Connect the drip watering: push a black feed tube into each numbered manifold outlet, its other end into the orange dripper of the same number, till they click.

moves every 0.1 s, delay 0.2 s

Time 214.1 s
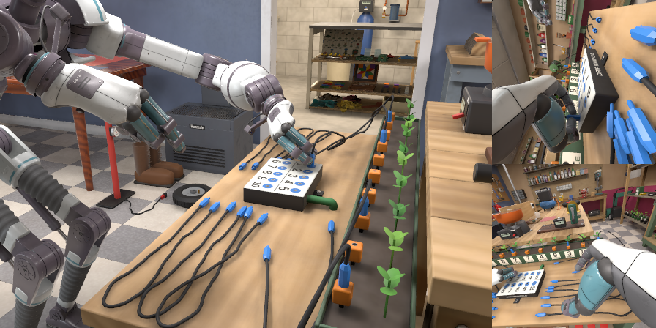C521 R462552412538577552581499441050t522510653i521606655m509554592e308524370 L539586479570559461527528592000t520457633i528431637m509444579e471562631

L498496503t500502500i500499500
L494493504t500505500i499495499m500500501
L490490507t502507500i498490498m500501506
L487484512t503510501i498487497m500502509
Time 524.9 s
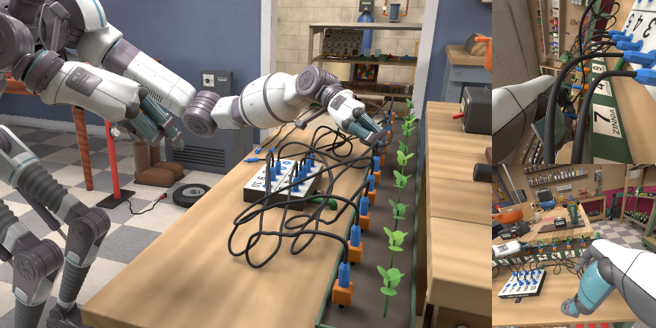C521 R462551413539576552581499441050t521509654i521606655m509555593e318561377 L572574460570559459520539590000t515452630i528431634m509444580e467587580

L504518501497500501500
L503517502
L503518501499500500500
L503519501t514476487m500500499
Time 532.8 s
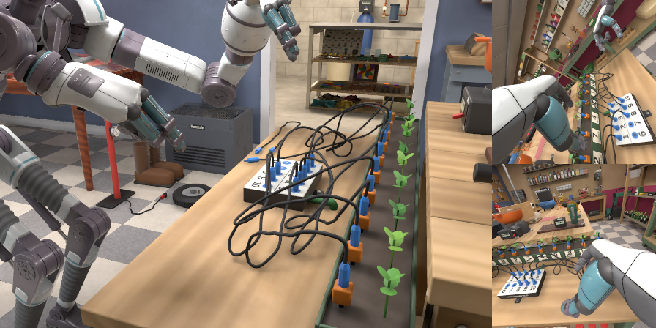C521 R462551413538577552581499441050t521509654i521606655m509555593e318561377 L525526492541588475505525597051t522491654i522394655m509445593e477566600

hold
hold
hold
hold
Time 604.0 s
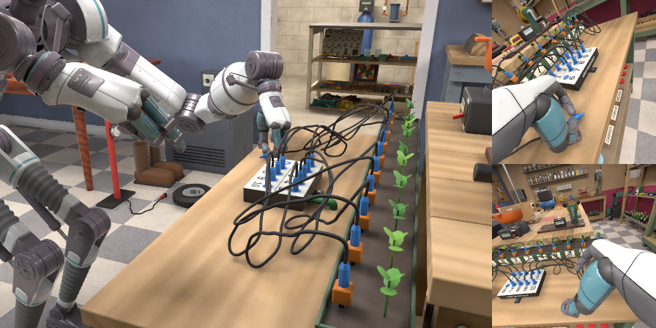C521 R462551413538577552581499441050t521509654i521606655m509555593e318561377 L515597515493600496456500590001t525459634i527432636m509444578e451597622

Lt500502500i499495500m500501503
L500496500t500504500i499492500m500501507
L500494500t500507500i499490500m500500507
L500490500t499509500i498490500m500500508
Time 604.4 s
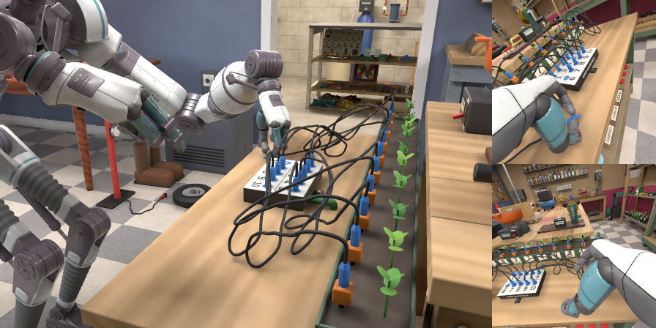C521 R462551413538577552581499441050t521509654i521606655m509555593e318561377 L515597515493600496456500590004t525461634i527428636m509445580e451597622

L500488500t500505500m500500507
L500487500m500501506
L500489500t500498500
L500493500
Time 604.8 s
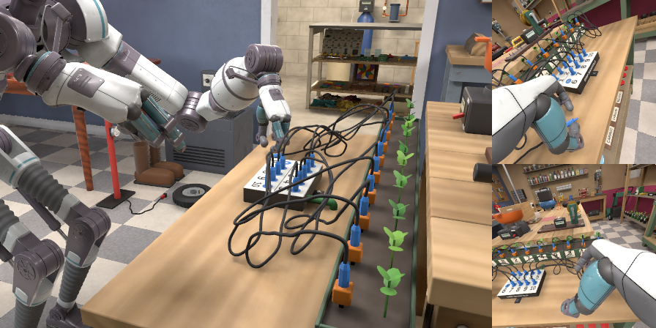C521 R462551413538577552581499441050t521509654i521606655m509555593e318561377 L515592515493600496456500590017t525469634i526417636m509445591e453595622

hold
hold
hold
L507492503
L513486506
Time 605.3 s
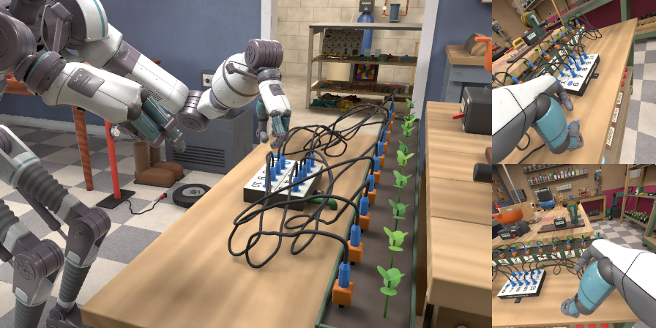C521 R462551413538577552581499441050t521509654i521606655m509555593e318561377 L515590515493600496456500590016t524467634i525417636m509446593e454594621

L515491507497499504500
L514501507495498509500
L511505505493497513500
L508504504492497514500
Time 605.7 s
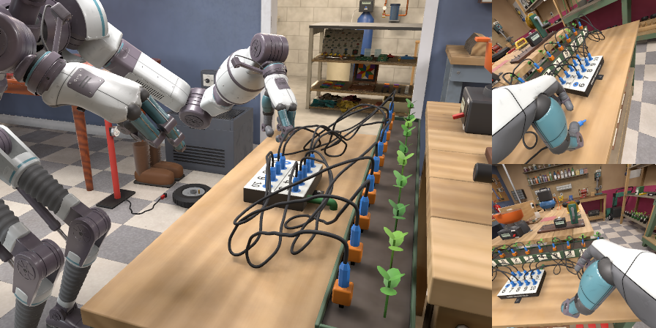C521 R462551413538577552581499441050t521509654i521606655m509555593e318561377 L519586517491599494455501589016t524467634i525417636m509446593e456592621

L505504503492498514500
L504503502492498514500
L504503502491497514500
L505504502492497515500
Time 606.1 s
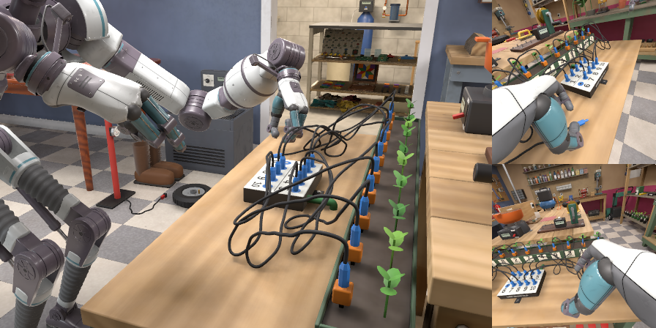C521 R462551413538577552581499441050t521509654i521606655m509555593e318561377 L522588519471594483452501588016t524467634i525417636m509446593e456594619

L505505503492497514500
L505506503492498513500
L506511503495499509500
L507513503497499505500
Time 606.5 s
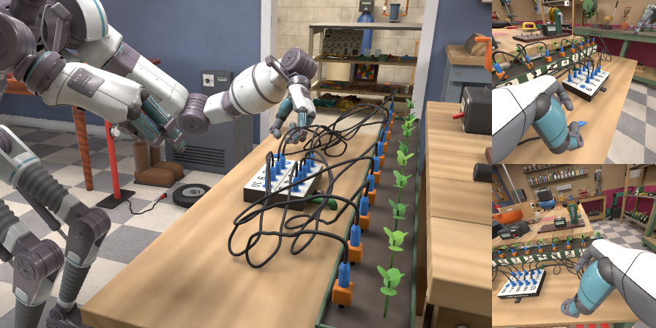C521 R462551413538577552581499441050t521509654i521606655m509555593e318561377 L523589519453583470448501586016t524467634i525417636m509446593e454596616

L504509502
L502504501
hold
hold
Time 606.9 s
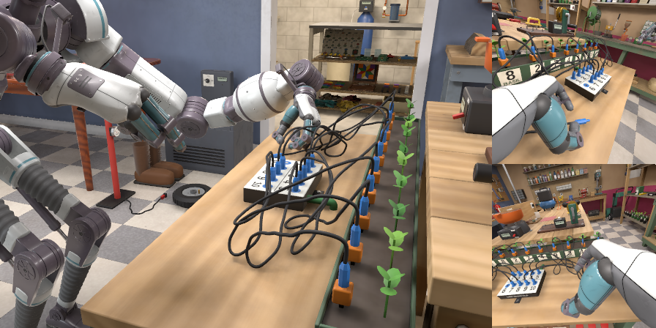C521 R462551413538577552581499441050t521509654i521606655m509555593e318561377 L525593520446576465447501585016t524467634i525417636m509446593e453598614

L492505495501501500500
L486510492
L488512493
L495511497
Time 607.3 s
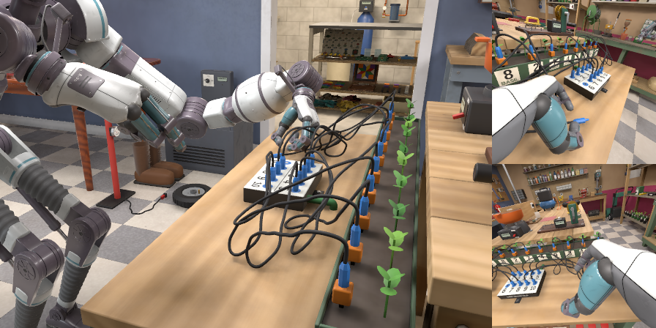C521 R462551413538577552581499441050t521509654i521606655m509555593e318561377 L523595519446577466448501585016t524467634i525417636m509446593e453598614

L498510499
L500509499
L500506500
hold
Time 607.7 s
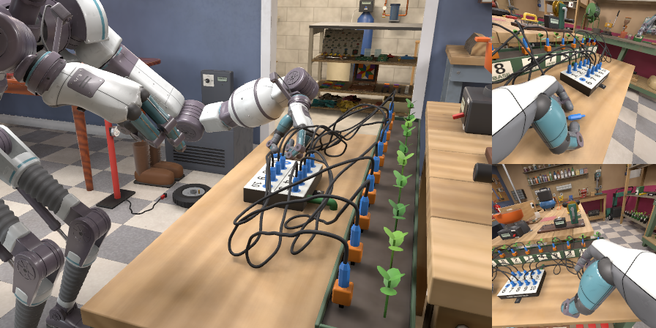C521 R462551413538577552581499441050t521509654i521606655m509555593e318561377 L521599517446577466448501585016t524467634i525417636m509446593e450601614

Lt499500500
hold
Lt498500500i500499500
hold
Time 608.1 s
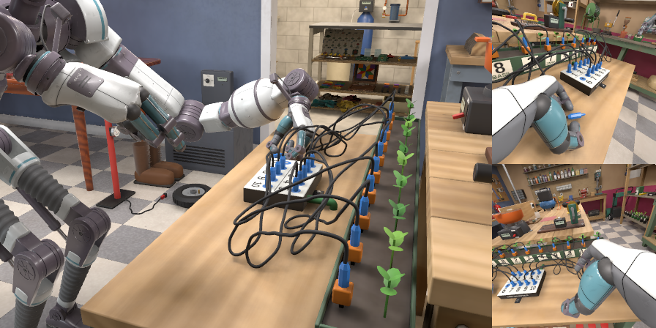C521 R462551413538577552581499441050t521509654i521606655m509555593e318561377 L521600517446577466448501585015t525467633i526417635m509446593e450601614

Lt498498500i500502500
Lt499495500i501505500
hold
Li501505500
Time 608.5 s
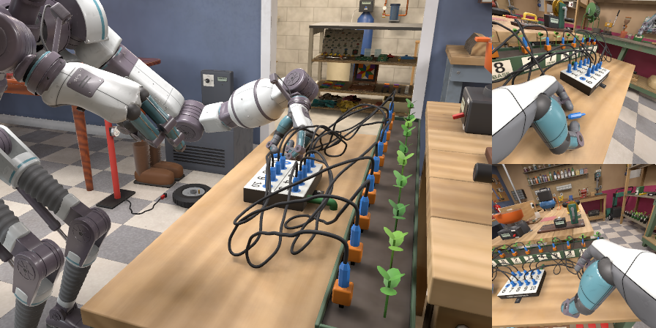C521 R462551413538577552581499441050t521509654i521606655m509555593e318561377 L521600517446577466448500585014t525467633i526418635m509446593e450601614

Li500505500
Li500505500
Lt498498500i500505500
Lt498497500i500505500
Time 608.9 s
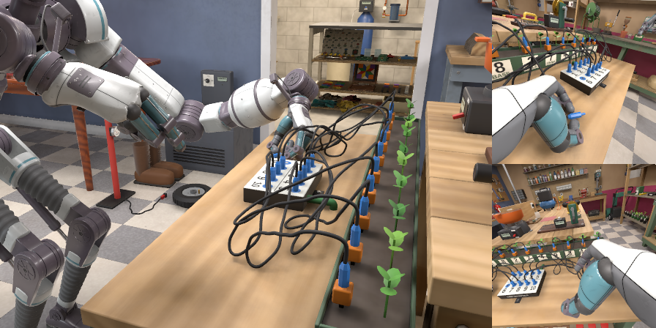C521 R462551413538577552581499441050t521509654i521606655m509555593e318561377 L521600518446577466448500585007t526463633i527424635m509446593e450601614

Lt499496500i501505500
Lt499496500i501505500
Lt498496500i500502500
Lt499498499i500502499
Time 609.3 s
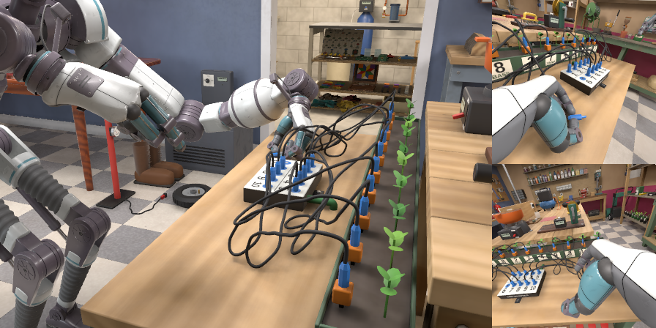C521 R462551413538577552581499441050t521509654i521606655m509555593e318561377 L521600518446577466448500585002t526460633i527430636m509446593e450601614

Lt499493497i501507496m500500497
Lt500489495i502511494m500501496
L500502499t500489495i502511494m500500496
L500499499m500500496
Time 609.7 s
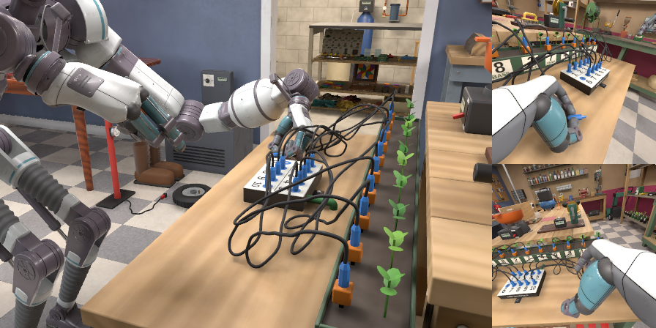C521 R462551413538577552581499441050t521509654i521606655m509555593e318561377 L521600518446577466448500585000t526459633i527432635m509446591e450601614

L500497499m500500496
L500493500t500490496i502509496m500500496
L500491500t500494498i501506498m500500496
L500490500i501505498m500500496
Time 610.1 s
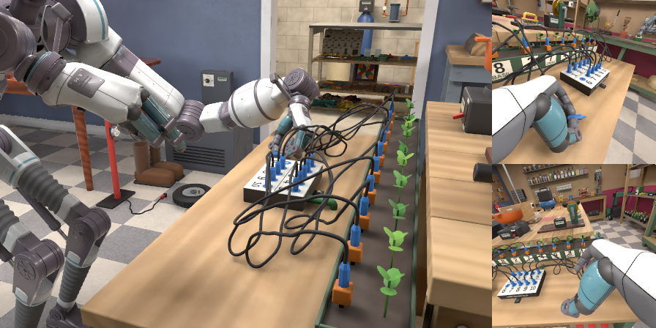C521 R462551413538577552581499441050t521509654i521606655m509555593e318561377 L521599517446577466448500585000t525458633i527432635m509446586e450601614

L500489500t500494498i501506497m500500496
L500488500m500499497
L500489500
hold
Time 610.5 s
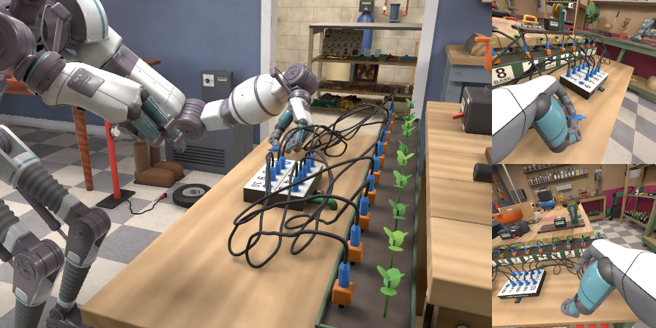C521 R462551413538577552581499441050t521509654i521606655m509555593e318561377 L521594517446577466448501585000t525459633i528432636m509446580e451600614

hold
hold
hold
L499494494499503495500t500493497m500499499
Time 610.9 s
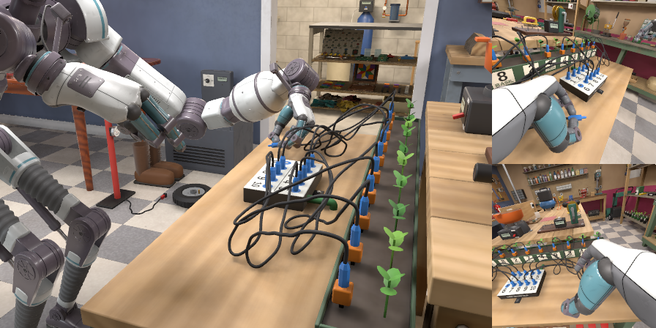C521 R462551413538577552581499441050t521509654i521606655m509555593e318561377 L521592517446577466448501585000t525459634i528432636m509445579e452599614

L497489487498506490500i501507497
L496487485498507486500
L496489487498508484500t501492497
L497490489497508483500
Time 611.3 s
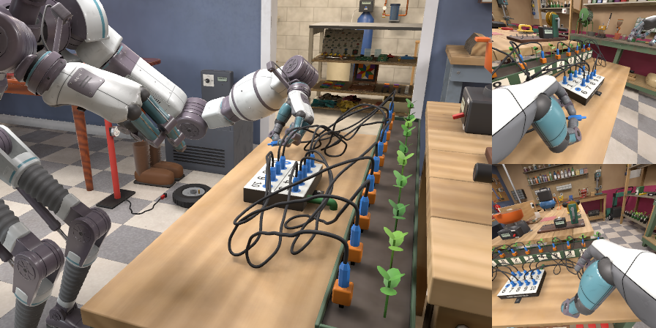C521 R462551413538577552581499441050t521509654i521606655m509555593e318561377 L521590514451581468453507588000t524459634i528432636m509444579e453599613

L498490489496508483500
L497490490497508483500
L497491490497509483500
L497492491497509483500
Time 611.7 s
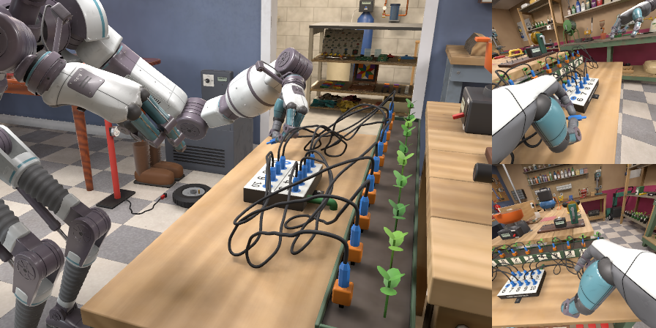C521 R462551413538577552581499441050t521509654i521606655m509555593e318561377 L520585509470590469467521592000t524459634i527432636m509444578e454598611

L497492491497508484500
L496492491497508484500
L496493491497509483500
L496493492497509483500
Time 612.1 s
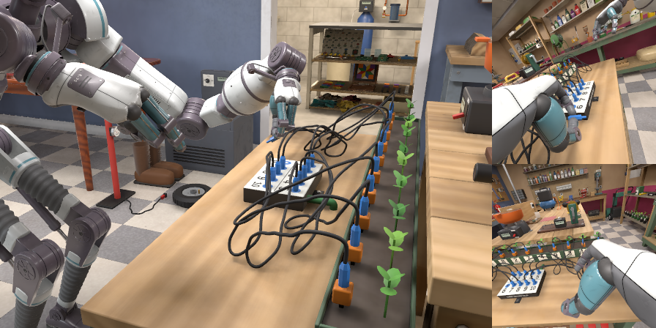C521 R462551413538577552581499441050t521509654i521606655m509555593e318561377 L520582505489594467486531594000t524459634i527432636m509444578e454598611

L497494492497508484500
L497494492497508484500e496505497
L497495492497508483500
L497496492497509483500
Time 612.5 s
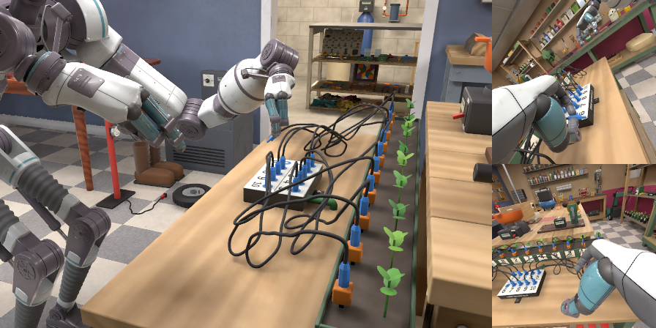C521 R462551413538577552581499441050t521509654i521606655m509555593e318561377 L519579501508593464506536593000t524458634i527432636m509444578e453599611

L497497492497509483500
L498497493497508483500
L498498493497508483500
L498498493497509484500
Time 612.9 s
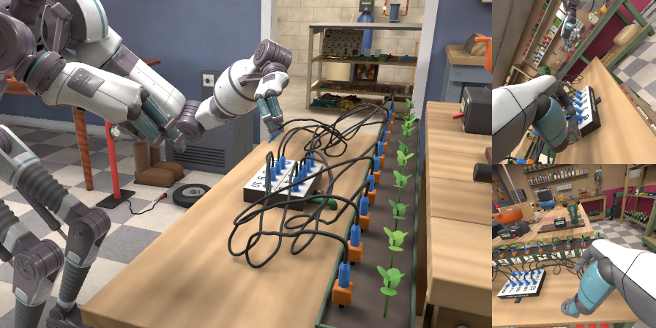C521 R462551413538577552581499441050t521509654i521606655m509555593e318561377 L519577498527586457527536589000t524458634i527432636m509444578e452601610

L499499493497509484500
L500500493497508483500
L499502493497508483500
L499502493497509483500
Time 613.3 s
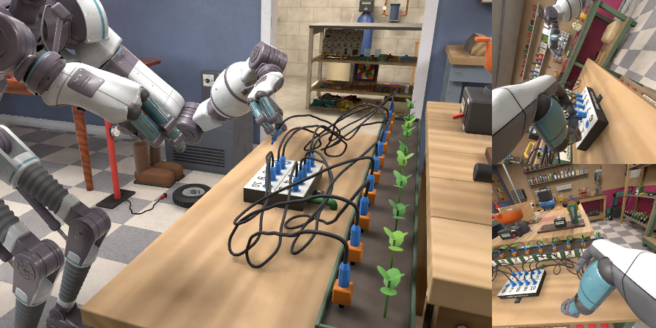C521 R462551413538577552581499441050t521509654i521606655m509555593e318561377 L519576494541576450546530583000t525458634i527432636m509444578e450602611

L500503493497509483500
L503504492497508483500
L505506489497507485500
L511508484498505491500
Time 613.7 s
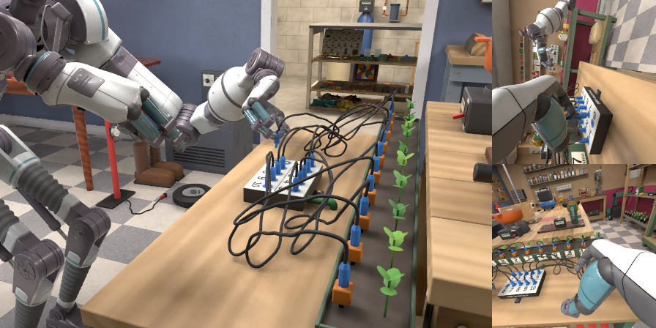C521 R462551413538577552581499441050t521509654i521606655m509555593e318561377 L519576491552561440563520575000t525458634i527432636m509444578e448604611

L515510481
L511507487
Lt500491496i501508495
Lt500492497i501507496
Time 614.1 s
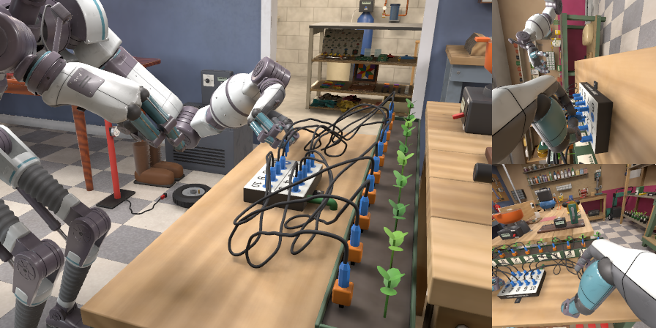C521 R462551413538577552581499441050t521509654i521606655m509555593e318561377 L524579484554554436569514571000t525458634i527432636m509444578e448605607

Lt500493497
hold
hold
L500502500501500500500
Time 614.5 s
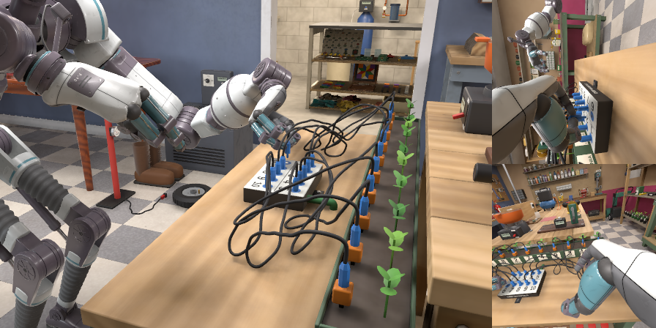C521 R462551413538577552581499441050t521509654i521606655m509555593e318561377 L524579484555554436569514571000t524459634i527432636m509444578e448605606

L500505501502500500500
L500506501503500501500
L500505501503500501500
hold
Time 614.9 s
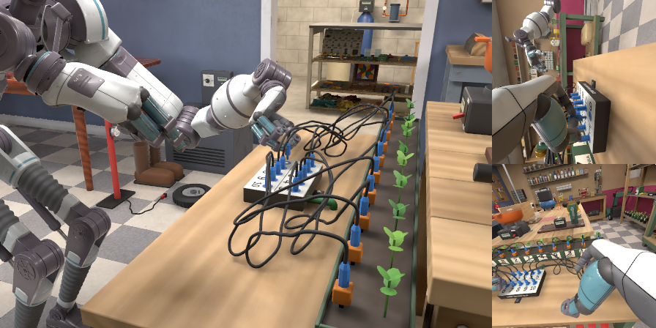C521 R462551413538577552581499441050t521509654i521606655m509555593e318561377 L524581484555555437569513571000t524459634i527432636m509444578e449605606

L499501500
hold
hold
L500501500501501500500
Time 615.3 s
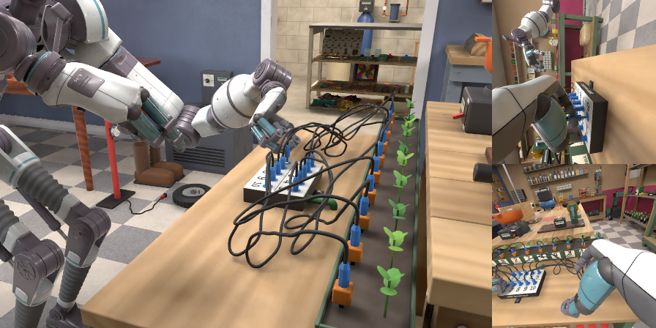C521 R462551413538577552581499441050t521509654i521606655m509555593e318561377 L524582484554557438569512571000t524459634i527432636m509444578e449604607

L499502500502501500500
L499503500
L500503500
L500504500
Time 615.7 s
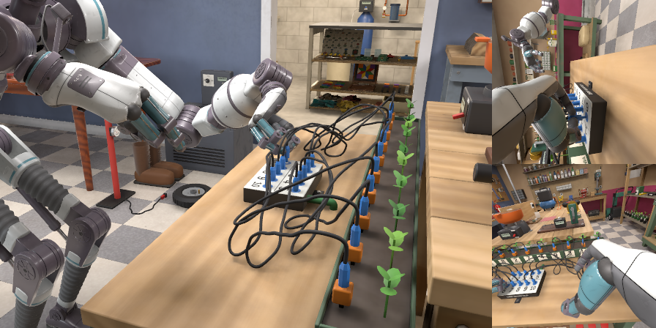C521 R462551413538577552581499441050t521509654i521606655m509555593e318561377 L524583484554558439570511571000t524459634i527432636m509444578e449604607

L500503500
L500503500t501492497
Lt501490496i502509495
Lt501489495i502510494
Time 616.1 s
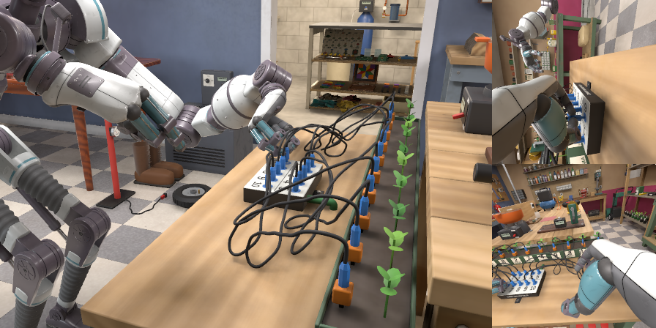C521 R462551413538577552581499441050t521509654i521606655m509555593e318561377 L524584484554558439570510571000t524458634i527432636m509444578e449604607

Lt502488494i503511493
Lt502484492i503515491
Lt503479489i503520487
L500503500i502520486
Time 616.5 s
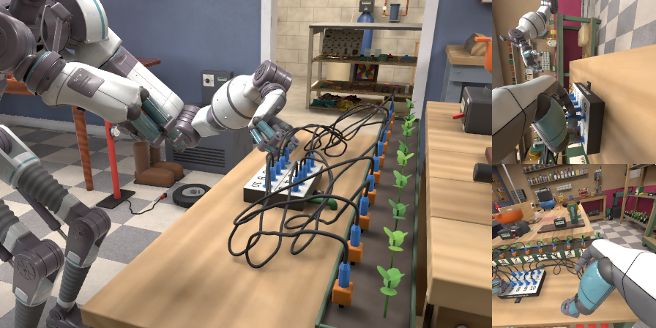C521 R462551413538577552581499441050t521509654i521606655m509555593e318561377 L524584484554558439570510571000t524458633i530432636m509444578e449604607

Lt504478488i503521485
L500503499500501501500
L501505499499501503500
L501507500498500504500
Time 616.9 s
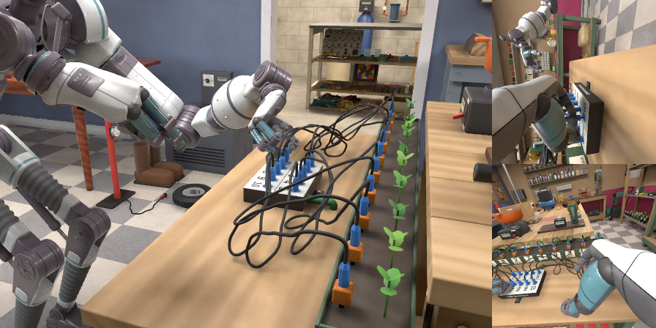C521 R462551413538577552581499441050t521509654i521606655m509555593e318561377 L524584484554558439570510571000t523458633i528432636m509444578e449604607

L500507500
L500506499499500501500
hold
hold
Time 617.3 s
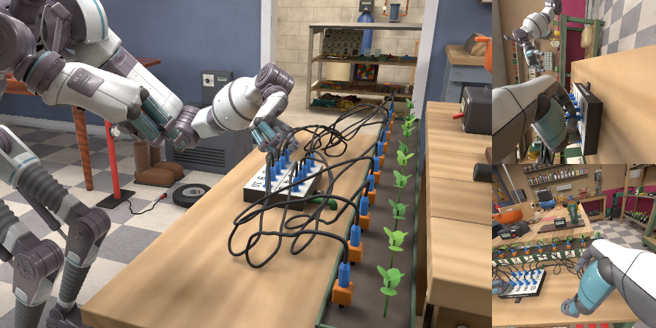C521 R462551413538577552581499441050t521509654i521606655m509555593e318561377 L524585484551559437570514570000t523458633i528432636m509444578e449605606

L500507499499500502500t506472484i505527480
L501510499498500504500t507470483i506528478
L501512499497500505500t507470482
L501514499497500505500t506470482
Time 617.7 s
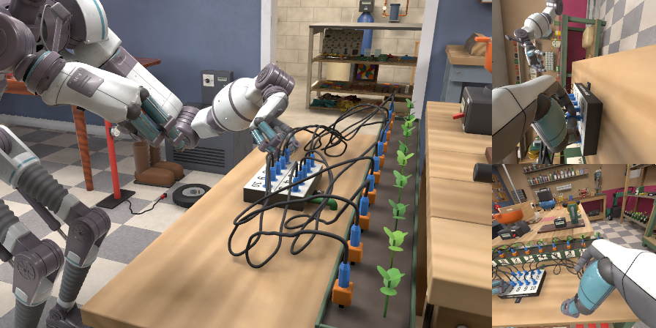C521 R462551413538577552581499441050t521509654i521606655m509555593e318561377 L524585484550559436569516570000t522457633i528432637m509444578e448605606

L500516499497500505500
L500516499497501505500
L500514499497501505500
L501516498498500505500
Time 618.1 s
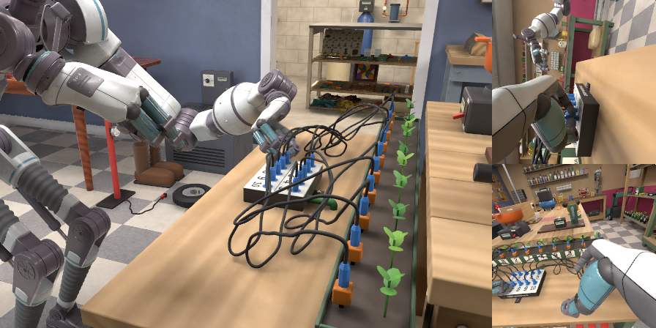C521 R462551413538577552581499441050t521509654i521606655m509555593e318561377 L524587485547559434568524569000t520457633i527431637m509444578e446607606

L500516498
hold
L500514498
hold
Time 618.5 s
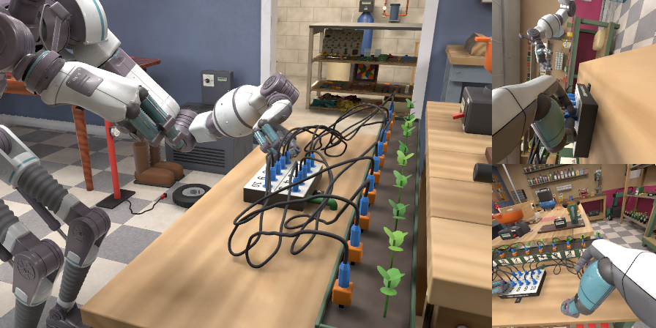C521 R462551413538577552581499441050t521509654i521606655m509555593e318561377 L524588485544559432567529568000t517456632i527431637m509444578e445608605

L500513498t508478489i505524484
L501508499t503492497i502509495
L502502500t500501500i499500500
L503500501i500499500
L503499501t501502500i500499500
L501498502t500502500i500499500
L499495504t500504500i499498500
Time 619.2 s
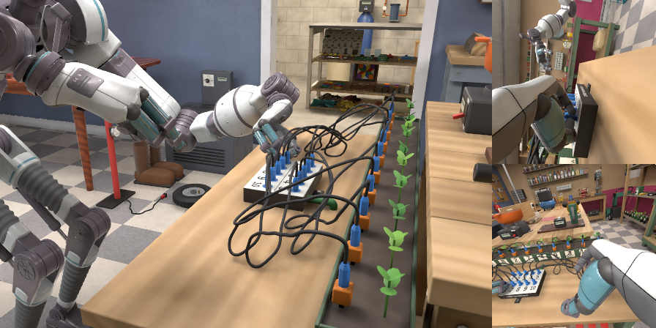C521 R462551413538577552581499441050t521509654i521606655m509555593e318561377 L524588485543560432567529568000t517456632i527430638m509444578e446608605

L497492507t502506500i499493498m500501504
L494491511t505509502i499489497m500502508e497502506
L487491518t505510502i499488497m500502509
L482490524499500501500t504511501i499490499m500500508
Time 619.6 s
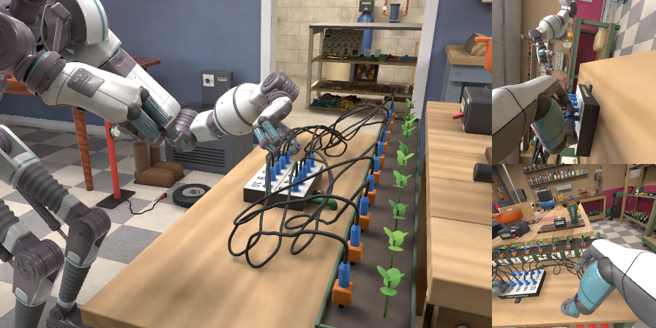C521 R462551413538577552581499441050t521509654i521606655m509555593e318561377 L524586486544559432567529568005t518460632i526426637m509444579e446607606

L483489526498496506500t502511502i499492500m500499506
L487490524498491511500t499511508i499492503
L492490521497489514500t497511513i498491508m500500502
L495490518497488515500t498509514i497490513
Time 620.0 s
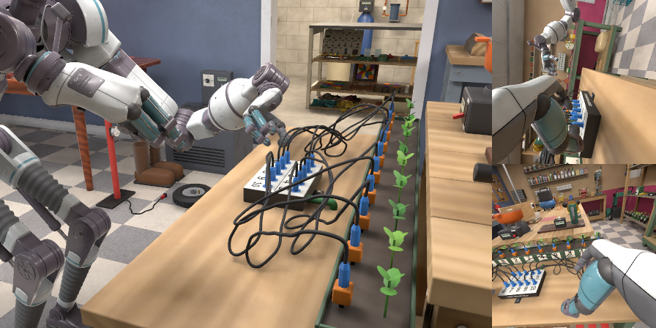C521 R462551413538576552581499441050t521509654i521606655m509555593e318562377 L517582496543560433564532570025t523474634i525412635m509446590e441609614

L497492516497488515500t500508511i498494515
L499492515497488514500t502507506i499493510
L500492514496488514500t502504502i500495505
L500492513497488514500t500502501
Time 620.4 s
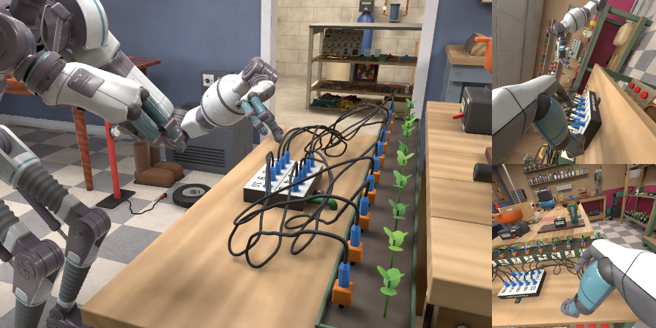C521 R462551413538576552581499441050t521509654i521606655m509555593e318562377 L515578504541567438542547578044t521487650i522399650m509446592e436611621

L500492512497488514500t499500500
L501492512497488514500t500499500
L501493512497488514500t500499500e492504501
L501493512497488514500
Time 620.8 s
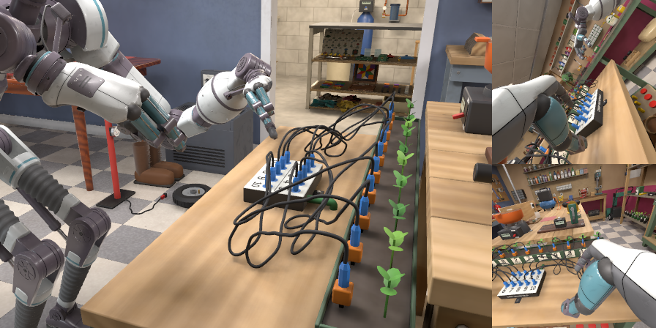C521 R462551413538576552581499441050t521509654i521606655m509555593e318562377 L515575510537572441517557580051t522491653i522394655m509446592e432612624

L501493512497488514500t499500500
L501493512497488514500
L501493511497488514500
L501493511497488514500
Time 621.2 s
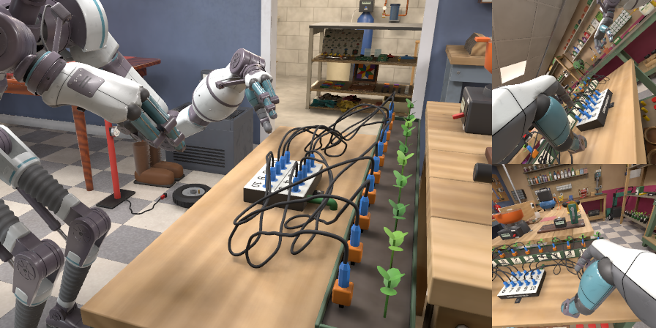C521 R462551413538577552581499441050t521509654i521606655m509555593e318561377 L515572516531577444490561578050t522490653i522394655m509446592e430613625

L501493511497488514500
L500493511497488515500
L501492511497488515500e499503494
L501492511497488514500e500503493
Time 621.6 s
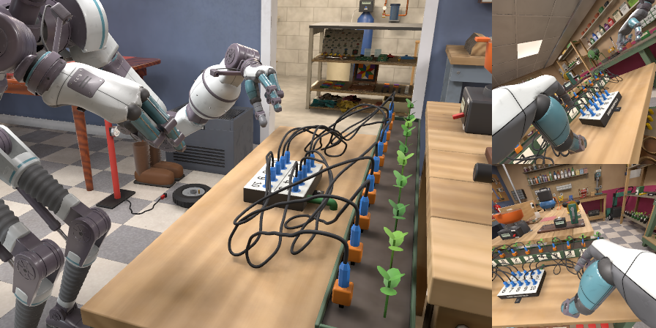C521 R462551413538577552581499441050t521509654i521606655m509555593e318561377 L515569521524580445463560571050t521490653i522394655m509446592e428614625

L501493512497488514500e501502494
L500493512497488514500
L500492511497488514500
L501493512498488514500
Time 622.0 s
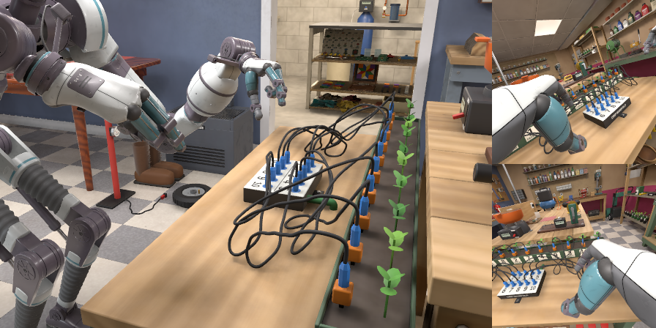C521 R462551413538577552581499441050t521509654i521606655m509555593e318561377 L515566526516582445439552559050t521490653i522394655m509446592e428615622

L501493512498488514500
L501491513497488514500
L500491513497488515500
L500491514498488515500
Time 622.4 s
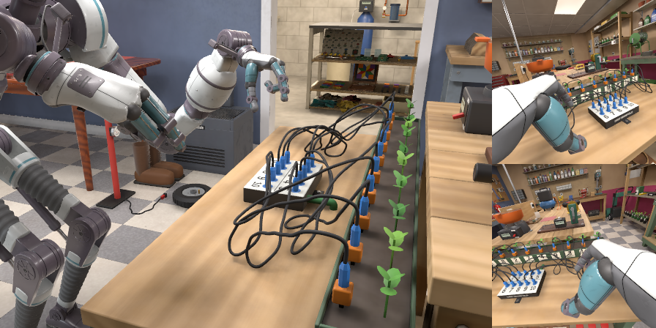C521 R462551413538577552581499441050t521509654i521606655m509555593e318561377 L515563531508582443419539545050t521490653i522394655m509446592e430615620

L501491514498488514500
L501489516498488514500
L501489517498489514500e513492495
L501487519498489513500e514491496
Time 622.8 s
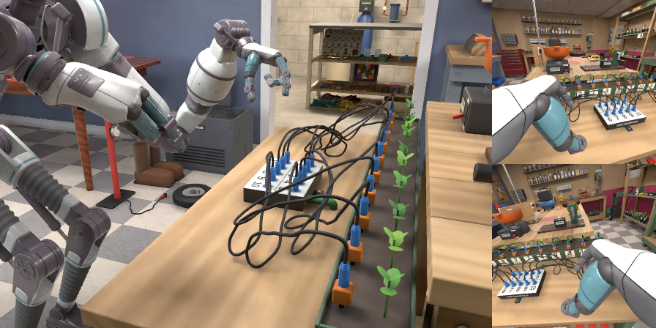C521 R462551413538577552581499441050t521509654i521606655m509555593e318561377 L515558537501580440406521527050t521490653i522394655m509446592e434613619

L501486520498492510500e513490504
L501486520499495506500e510486517
L500492512500498503500e506489516
L500497505
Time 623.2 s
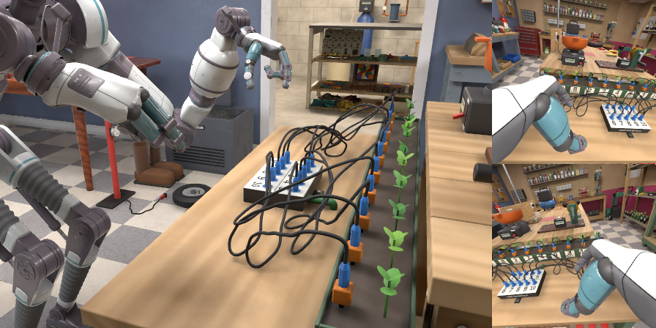C521 R462551413538577552581499441050t521509654i521606655m509555593e318561377 L515553545496577436401504512050t521490653i522394655m509446592e439609618

hold
hold
hold
hold
